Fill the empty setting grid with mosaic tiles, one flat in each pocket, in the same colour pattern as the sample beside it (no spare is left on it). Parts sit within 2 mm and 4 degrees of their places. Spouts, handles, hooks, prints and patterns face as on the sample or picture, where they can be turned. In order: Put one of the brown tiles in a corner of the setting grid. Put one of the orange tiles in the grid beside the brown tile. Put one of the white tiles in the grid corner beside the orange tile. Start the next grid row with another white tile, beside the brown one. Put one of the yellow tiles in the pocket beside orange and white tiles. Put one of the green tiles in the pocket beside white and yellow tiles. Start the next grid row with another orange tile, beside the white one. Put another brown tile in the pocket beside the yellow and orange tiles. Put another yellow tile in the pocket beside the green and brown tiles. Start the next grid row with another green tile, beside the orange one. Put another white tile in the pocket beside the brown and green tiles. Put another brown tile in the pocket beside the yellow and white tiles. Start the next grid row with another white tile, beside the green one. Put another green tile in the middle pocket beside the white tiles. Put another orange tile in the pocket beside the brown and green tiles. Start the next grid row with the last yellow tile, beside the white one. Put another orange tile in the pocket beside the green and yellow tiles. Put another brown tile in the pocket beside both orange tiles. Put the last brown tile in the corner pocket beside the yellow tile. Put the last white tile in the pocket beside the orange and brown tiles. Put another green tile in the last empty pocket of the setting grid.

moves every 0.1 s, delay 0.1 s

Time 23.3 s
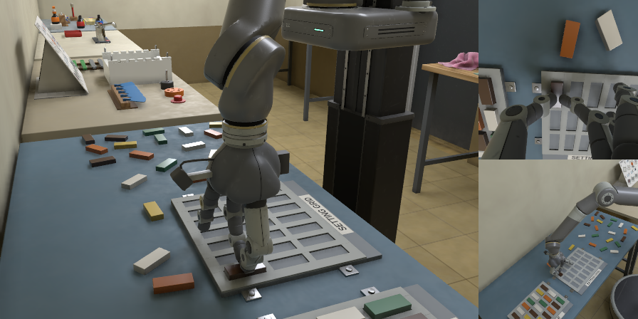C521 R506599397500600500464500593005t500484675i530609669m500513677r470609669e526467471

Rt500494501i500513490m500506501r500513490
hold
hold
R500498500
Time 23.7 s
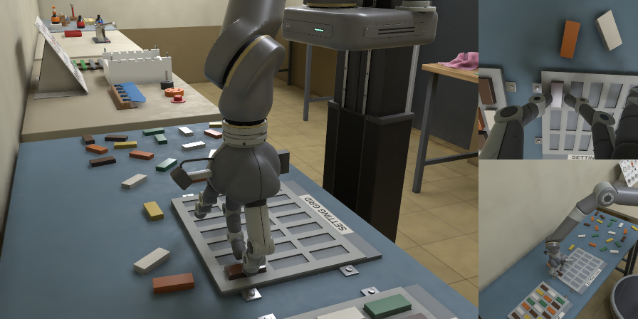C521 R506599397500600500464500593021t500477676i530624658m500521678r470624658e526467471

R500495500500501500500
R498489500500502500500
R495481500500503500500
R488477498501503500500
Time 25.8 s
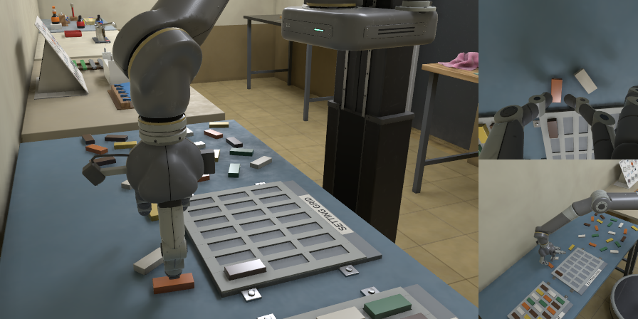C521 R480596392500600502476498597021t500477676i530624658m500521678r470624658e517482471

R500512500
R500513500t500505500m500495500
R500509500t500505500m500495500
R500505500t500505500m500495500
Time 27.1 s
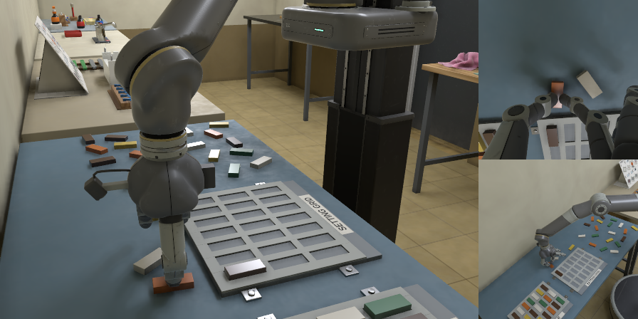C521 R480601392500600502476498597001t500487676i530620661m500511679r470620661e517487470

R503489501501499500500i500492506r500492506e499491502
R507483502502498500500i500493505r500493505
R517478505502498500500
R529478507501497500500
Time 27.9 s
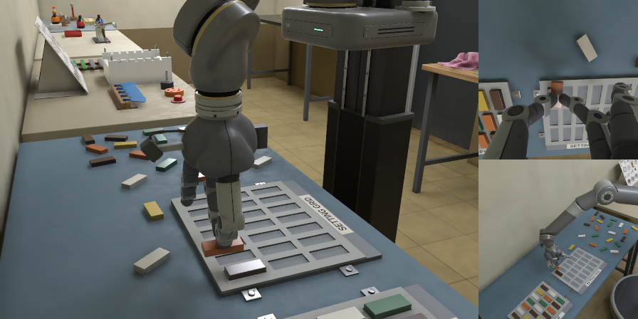C521 R503588398500600505470495595001t500487676i530606671m500511678r470606671e527462472

R545503512503498499500e516486500
R537508510503497499500
R527512507502497499500
R518512505502497499500
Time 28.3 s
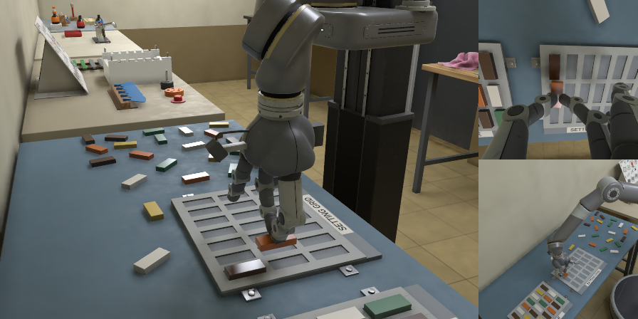C521 R519591402500600508466493594001t500487676i530606671m500511678r470606671e533458472

R509510503
R503507501
R501504500
hold
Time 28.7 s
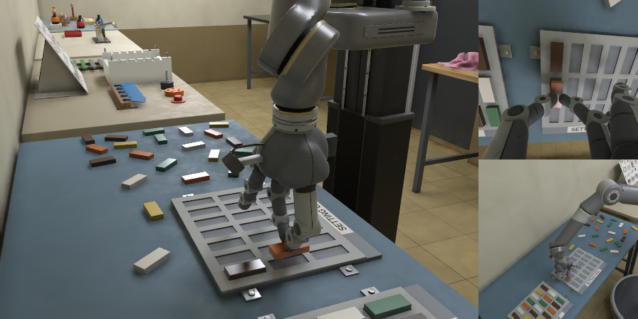C521 R522595404501600509464491593001t500487676i530606671m500511678r470606671e535460470

R500500500
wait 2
R499504500
R499509500
R500509499
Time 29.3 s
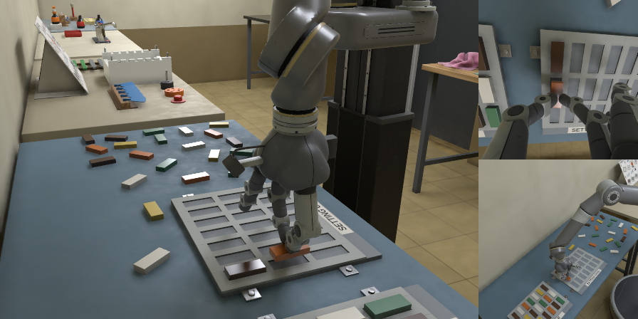C521 R522596403501600509464491593001t500487676i530606671m500511678r470606671e535462469

R500505499
R500502500
R499501499498500500500
R499502500496500500500
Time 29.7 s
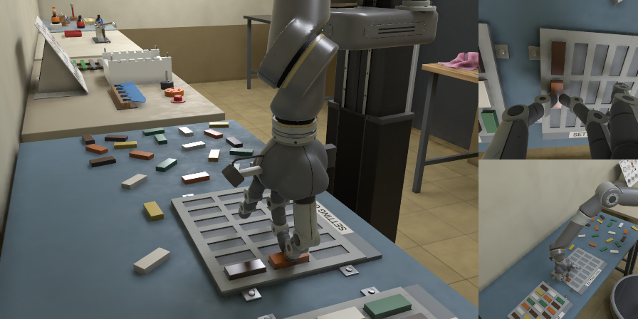C521 R522598403501600509464491593001t500487676i530606671m500511678r470606671e535463469

R500502503494500500500
R500501503494500500500
R500501503496500500500
R501501502498500500500
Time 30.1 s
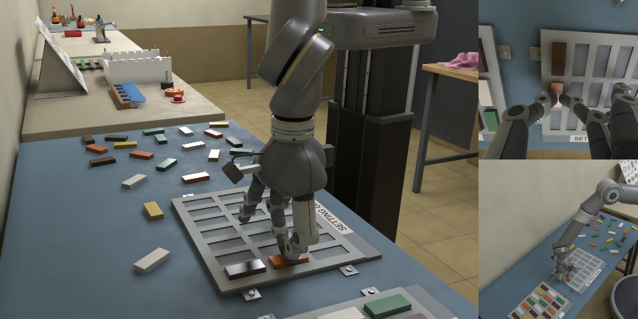C521 R522599403501600502464499593001t500487676i530606671m500511678r470606671e533460471

hold
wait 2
Rt500506497i500504497m500490495r500504497
R499500500t500500499i500510493m500498498r500510493
Rt500493500i500517487m500507500r500517487
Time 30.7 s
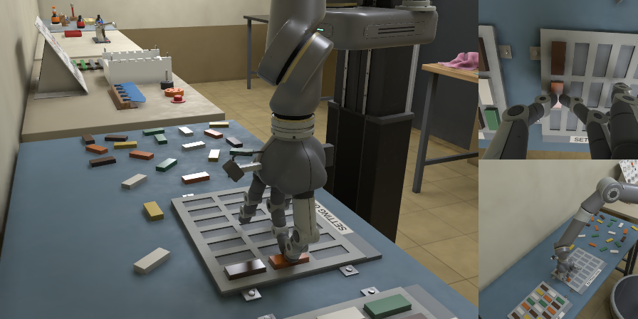C521 R522599404501600500464500593001t500487676i530606671m500511678r470606671e533459471

Rt500490500m500510500
Rt500489500i500509492m500511501r500509492
Rt500491500i500505495m500506500r500505495
Rt500497500i500503497m500502500r500503497
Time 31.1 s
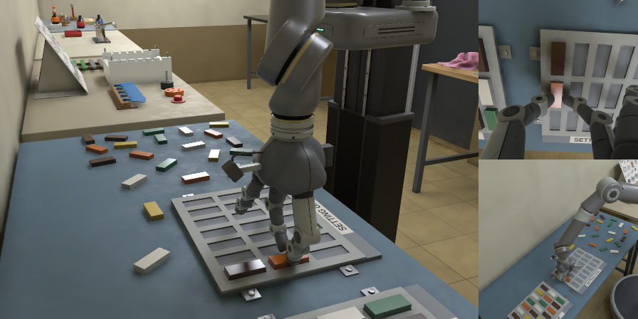C521 R522599404501600500464500593016t500479676i530621660m500519678r470621660e533459471

hold
R500498500t500501500
R500495500t500501500
R500489500
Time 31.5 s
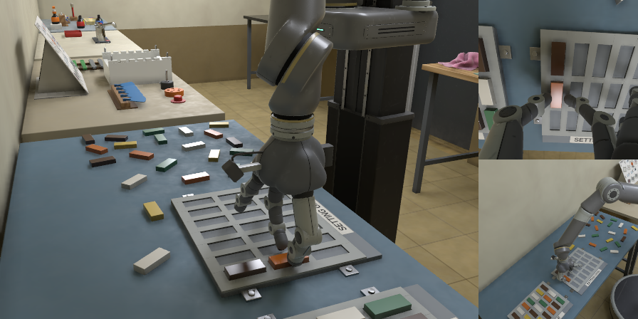C521 R522599404501600500464500593022t500476676i530624657m500521678r470624657e533458471

R500482501
R500479501
R500482500
R500489500
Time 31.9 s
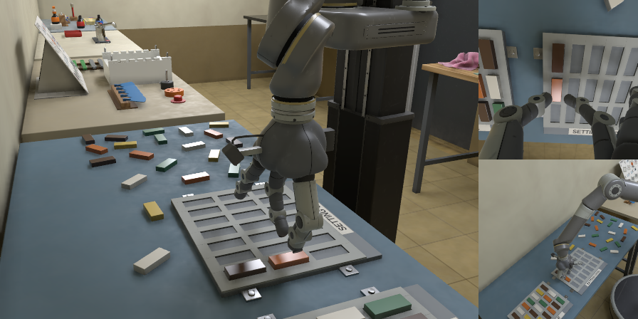C521 R522591404501600500464501593021t500476676i530625657m500521678r470625657e534452474

hold
R500499500
hold
hold
B496500500
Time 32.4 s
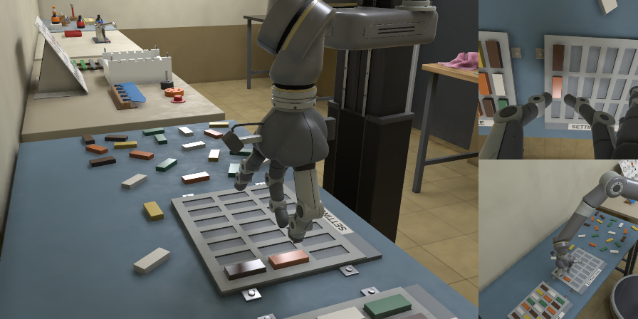C521 R522589404501600500464500593021t500476676i530625657m500521678r470625657e534452474

B484500500
B470500500
B464500500
B470500500
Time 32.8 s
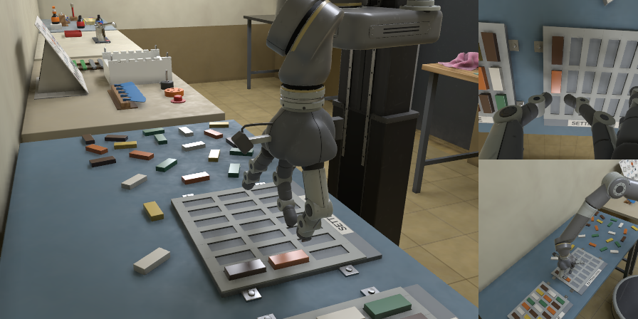C521 R528590407501600500464500593021t500476676i530625657m500521678r470625657e540452477

B484500499
hold
hold
hold
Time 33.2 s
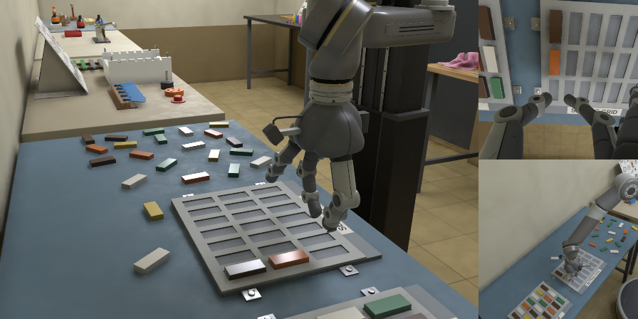C521 R536589411500600500464500593021t500476676i530625657m500521678r470625657e547452482

hold
hold
hold
hold
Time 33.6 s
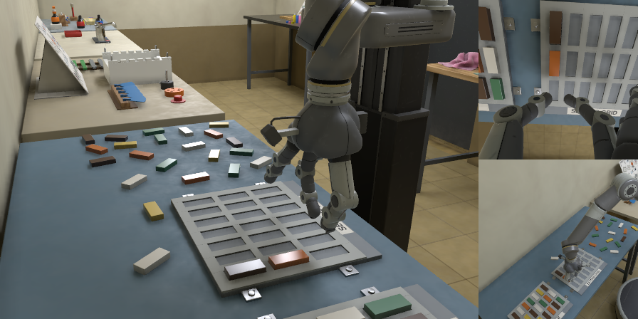C521 R535589411501600500464500593021t500476676i530625657m500521678r470625657e547452481

hold
R500496502500499500500
R499492504500498500500
R497489512500496500500
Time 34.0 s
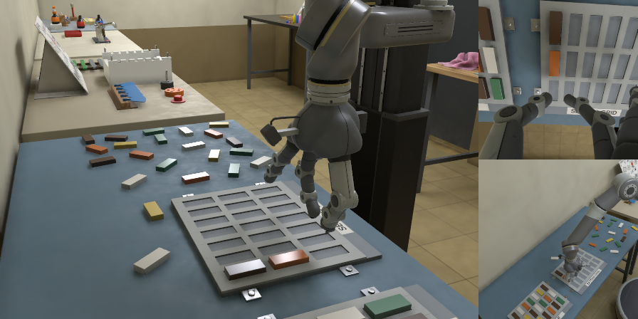C521 R535588411501600500463500593021t500476676i530625657m500521678r470625657e547450482

R496487522500494500500
R494487534500494500500
R492489544501493500500
R490492550501493500500
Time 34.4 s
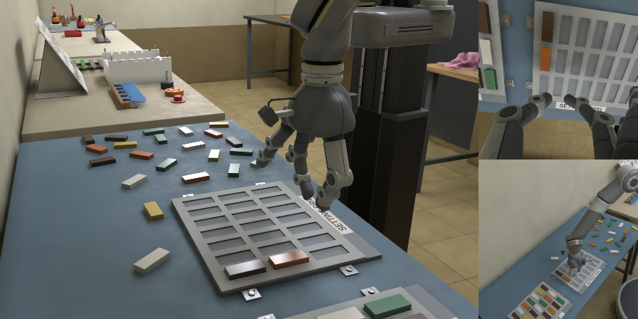C521 R533583420500600500457500590021t500476676i530625657m500521678r470625657e546442488

R490495552501493500500
R490497552501493500500e489479526
R490499552501494500500e488481525
R489501553501494500500
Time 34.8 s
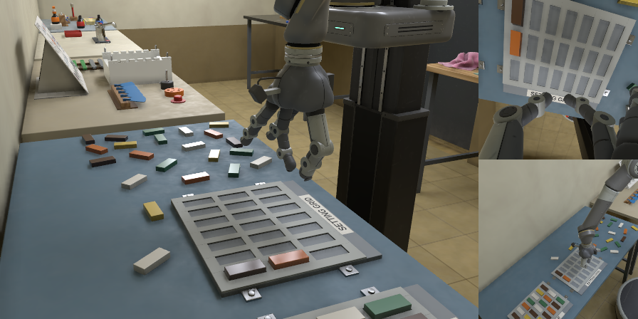C521 R529581443500600500447500585021t500476676i530625657m500521678r470625657e542431499

R490502553501493500500
R490503552501493500500
R490504552501493500500
R490506552501493500500
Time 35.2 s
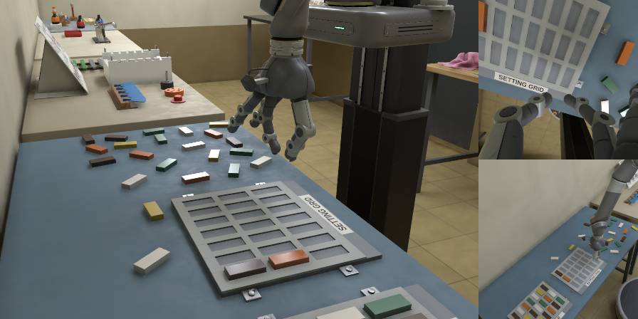C521 R524582467500600500438499579021t500476676i530625657m500521678r470625657e538424509

R489507552501494500500
R490510552501494500500
R490512550500493500500
R491514544500493501500
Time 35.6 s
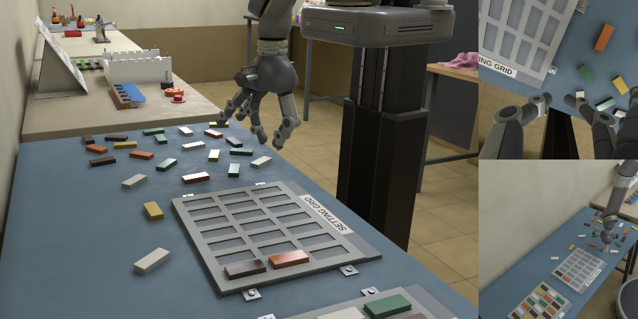C521 R520585490500600501430499572021t500476676i530625657m500521678r470625657e533422517

R493516537501494501500
R496516526501494500500
R497515516501495500500
R497512509
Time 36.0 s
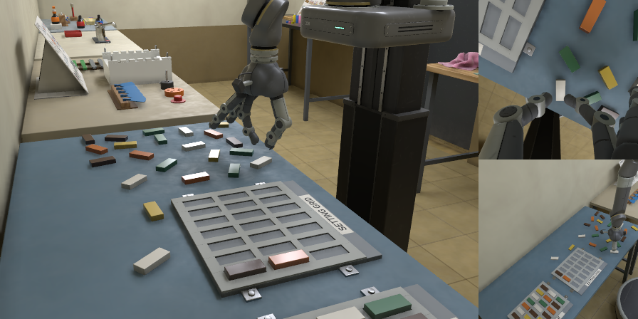C521 R517592506499600501423499564021t500476676i530625657m500521678r470625657e526425518

R499507503500499501500
R500504501
hold
hold
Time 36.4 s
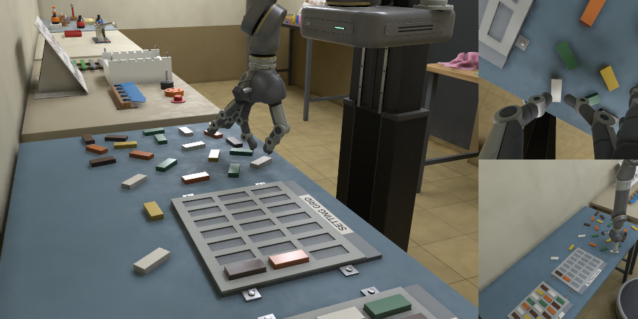C521 R516596509499600501421498562021t500476676i530625657m500521678r470625657e525428514

hold
hold
R500506499t500504500m500496500
R500513499
R500513500t500504500m500496500
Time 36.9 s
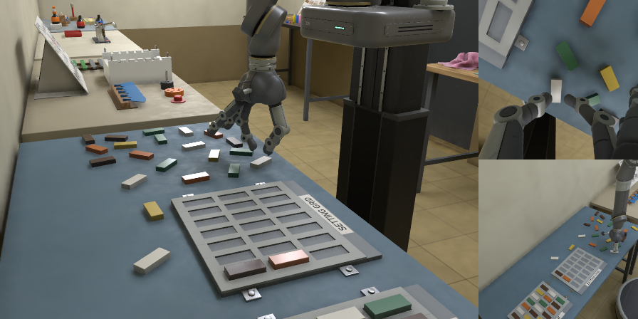C521 R516597509499600501421498562020t500477676i530625657m500520678r470625657e525429513

R500509500t500504500m500496500
R501505501t500504500m500496500
Rt500504500m500496500
Rt500504500m500495500
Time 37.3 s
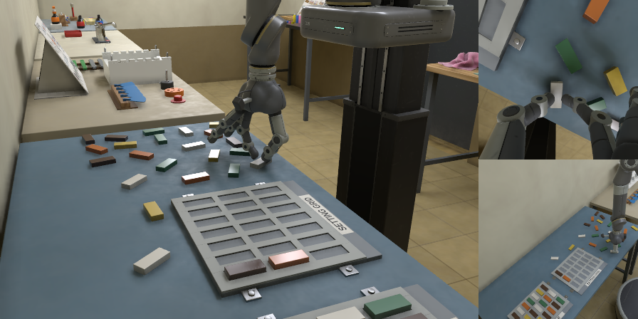C521 R516601509499600501422498562011t500482676i530625657m500515678r470625657e524433509

R500500500t500504500m500495500
Rt500504500m500495500
Rt500504500m500499500
Rt500504500
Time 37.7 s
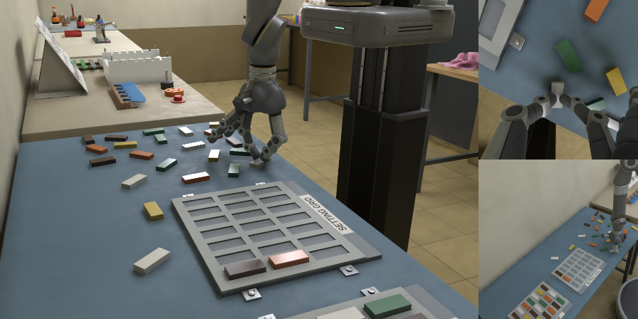C521 R516601509499600501422498562003t500486676i530625657m500512678r470625657e524433509

Rt500501500m500498499
R500499500t500502498i500498502m500493497r500498502
R500497499t500505497i500493506m500488495r500493506
R501491495501502500500t500507497m500486495
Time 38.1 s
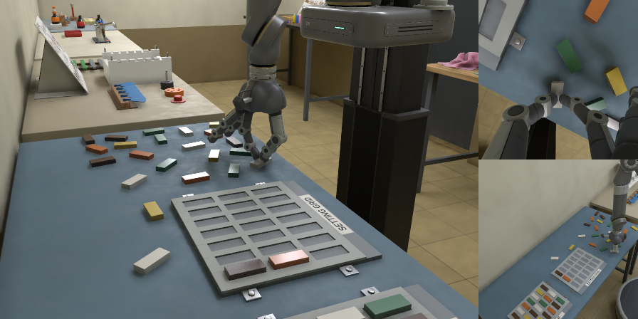C521 R516601508499600501422498562001t500487676i530624658m500511678r470624658e524433509

R502485490501504500500i500492506m500487495r500492506
R505482480501505500500i500492506r500492506
R507481471501506500500i500492506r500492506e515486505
R509483461501507500500i500492505r500492505e515490501
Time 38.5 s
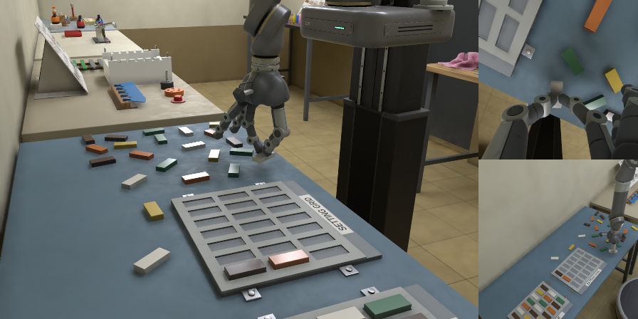C521 R518593500499600503427497568001t500486676i530613666m500510678r470613666e530427512

R510485454501507500500i500492505r500492505e515495495
R511488451501506500500i500492505r500492505e515499489
R512491451500506500500i500492505r500492505e514503486
R512494451500506500500i500492505r500492505e512506484
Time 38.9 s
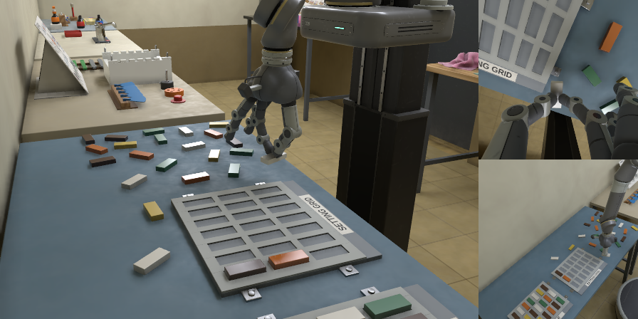C521 R523588479499600504434496575001t500486676i530604672m500510678r470604672e537426508

R511495450501506500500e511509483
R511496450501506500500e511511481
R511497451500506500500e511512480
R511498451500506500500e510515479
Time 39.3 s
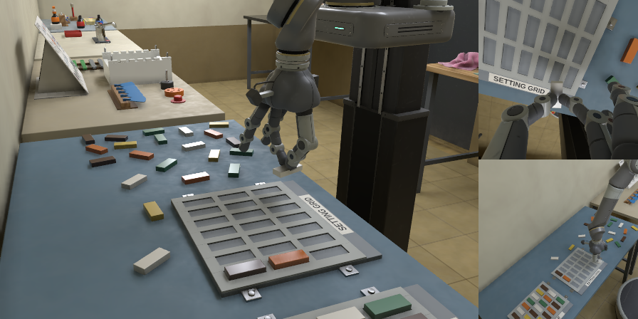C521 R528586457499600506441494581001t500486676i530598675m500510678r470598675e542431499

R511500450500507500500e509518479
R511502450500506500500e509520478
R511503451500506500500e510523477
R512504451500506500500e510526477
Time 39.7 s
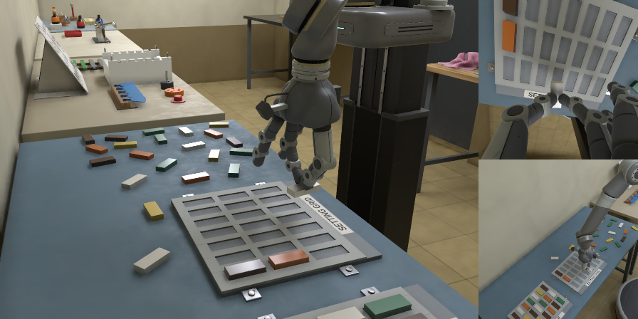C521 R533586437500600507449494586001t500486676i530598675m500510678r470598675e545437492

R511506452500506500500e509529477
R510508457500506500500e508530478
R508510463500507500500e507529481
R506512473500506501500e506526484
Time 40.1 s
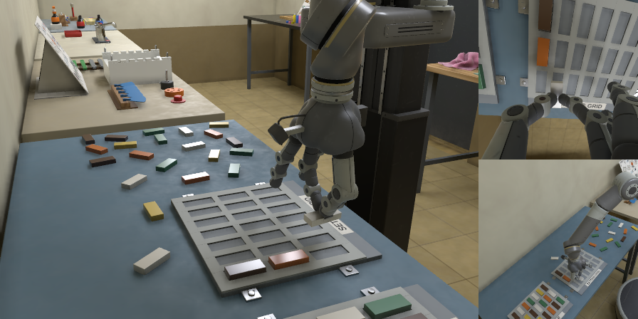C521 R538589417501600509458492590001t500486676i530598675m500510678r470598675e549450482

R504512482500505500500
R502509491499503500500
R500506496
R500503499
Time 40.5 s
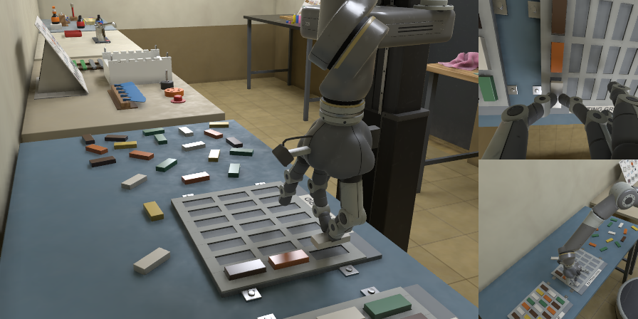C521 R539594410501600509464492593001t500486676i530598675m500510678r470598675e551459477

R500502500
hold
hold
hold
hold
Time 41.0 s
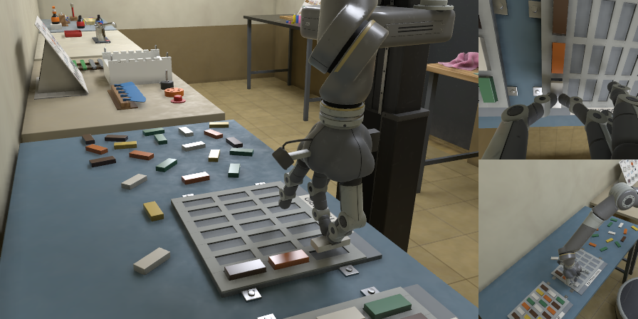C521 R539595410501600509463492593001t500486676i530598675m500510678r470598675e551460476

R500504501
R500508501
R500508501
R500505500
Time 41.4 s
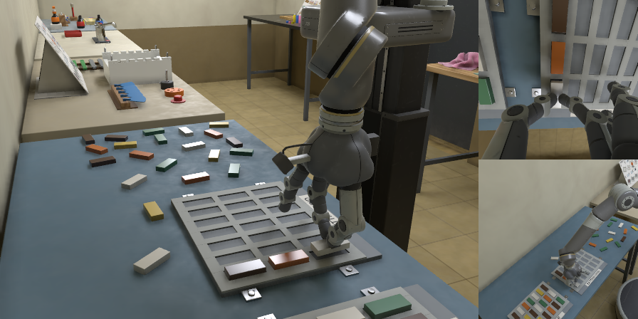C521 R539597410501600509463492593001t500486676i530598675m500510678r470598675e551461476

R499503499
R499501499499500500500
R499501500496500500500
R500502502494500500500
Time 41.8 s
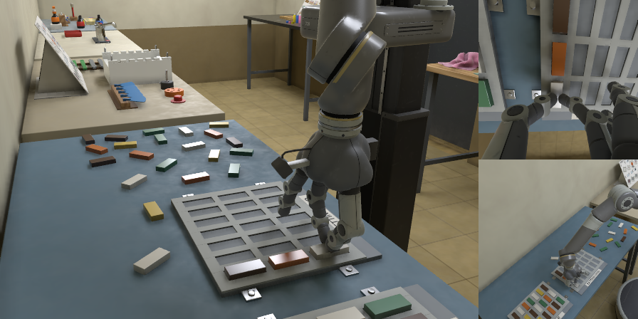C521 R539599409501600507463493593001t500486676i530598675m500510678r470598675e551462475

R500501503494501500500
R501501503496501500500
R500501502498500500500
R500500501
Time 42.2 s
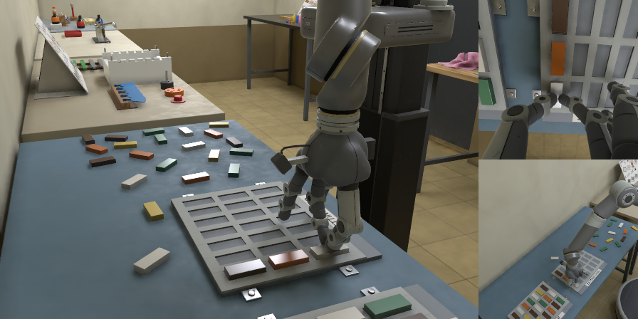C521 R539599410501600500464500593001t500486676i530598675m500510678r470598675e550458477

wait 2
Rt500506497i500502498m500490495r500502498
Rt500500498i500512492m500498497r500512492
Rt500493499i500520487m500507499r500520487
Rt500491500i500523484m500511500r500523484
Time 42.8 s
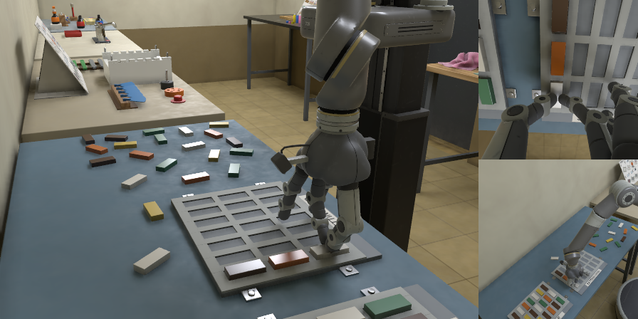C521 R539599410501600500464500593001t500486676i530600674m500510678r470600674e550458477

Rt500491501i500517487m500512501r500517487
Rt500495501m500507501
hold
hold
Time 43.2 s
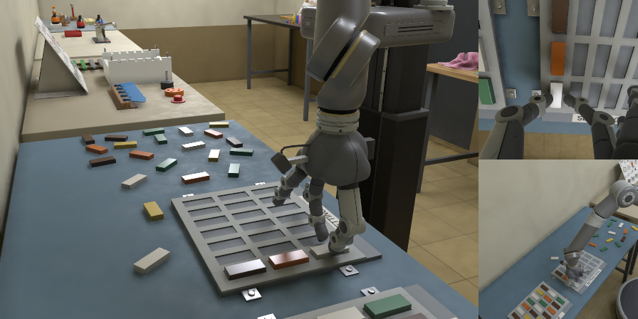C521 R539599410501600500464500593020t500478676i530623658m500521678r470623658e550458477

R500497500
R500494500500499500500
R496488500500496500500
R490482500500493500500
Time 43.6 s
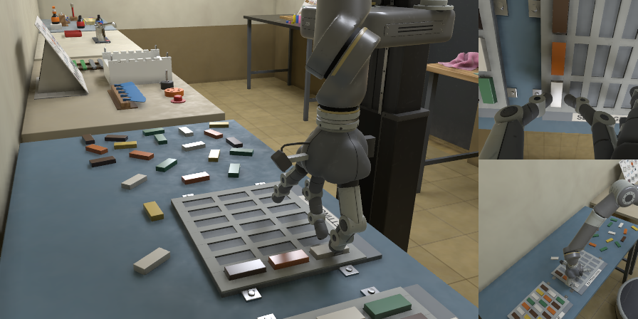C521 R539597410501600500462500593021t500477676i530624657m500521678r470624657e549456478

R480478499501491500500
R467478498501491500500
R457482498500490500500
R451487498500490500500
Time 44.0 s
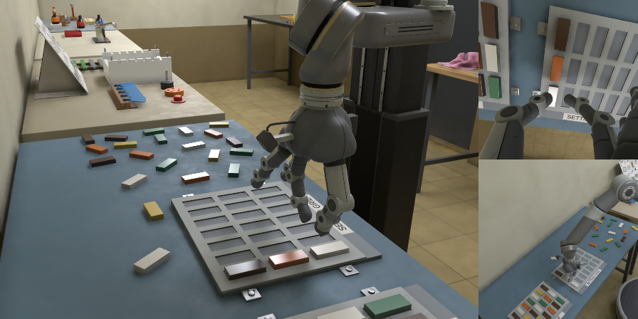C521 R528588409500600500450500587021t500477676i530624656m500521678r470624656e542453482

R450492498501490500500
R449497497501490500500e472518505
R449500496500490500500
R449502497500490500500
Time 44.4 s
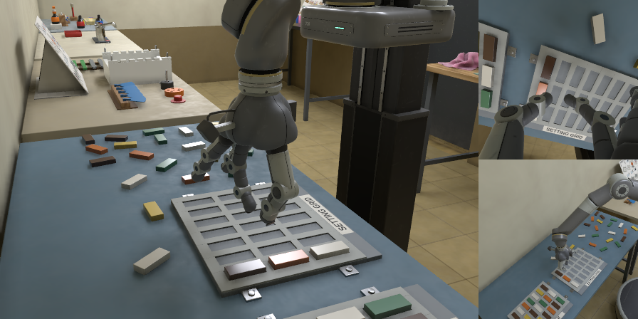C521 R508585408500600501438499579021t500477676i530624656m500521678r470624656e533458484

R450505498500490501500
R450508497499490501500
R453511497499491501500
R459513498500491501500
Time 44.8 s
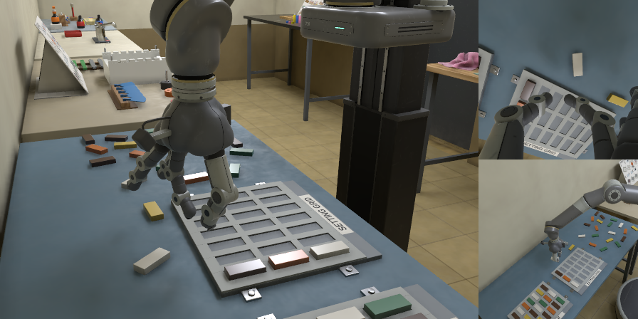C521 R485587407500600501427499568021t500477676i530624656m500521678r470624656e523471485

R468514498500491501500
R478514498500493501500
R486512500500495500500
R493508500
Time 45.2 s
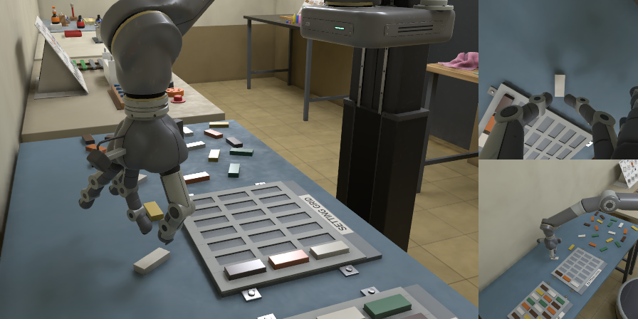C521 R471593406499600502419498558021t500477676i530624656m500521678r470624656e519488484

R498505499
R500503499499500501500
hold
hold
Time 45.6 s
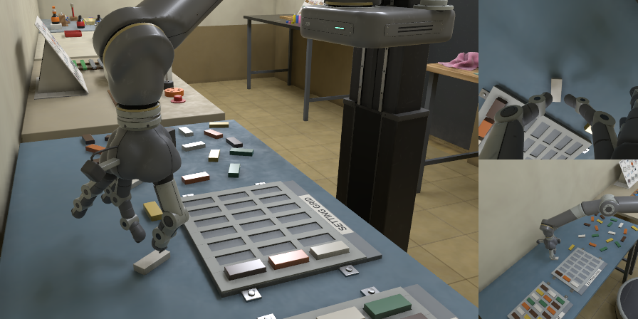C521 R469596406499600501417498556021t500477676i530624656m500521678r470624656e518492484

R501500501
hold
hold
R500506500t500505500m500495500
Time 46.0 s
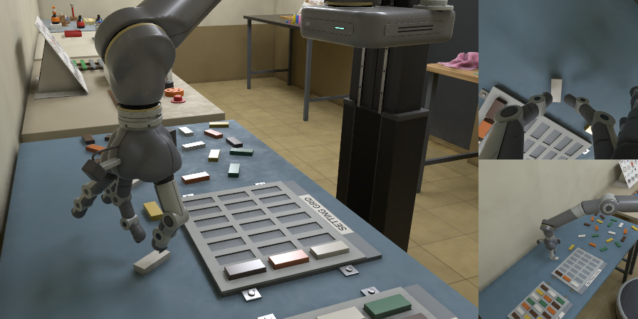C521 R469596406499600501417498556021t500477676i530624656m500521678r470624656e518492484

R501512500
R501513500t500505500m500495500
R500509500t500505500m500495500
R500505500t500505500m500495500
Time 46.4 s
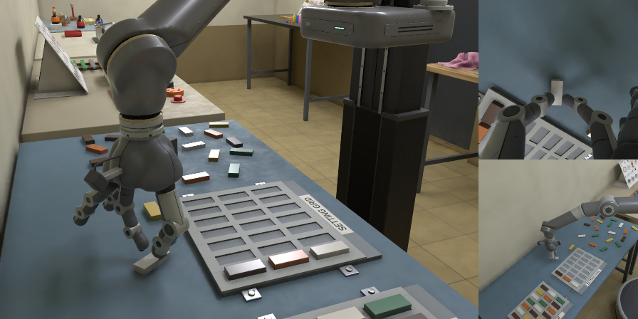C521 R469600406499600501417498556013t500481676i530625656m500517678r470624656e518495484

R500502500t500505500m500495500
Rt500505500m500495500
Rt500505500m500495500
Rt500505500m500500499
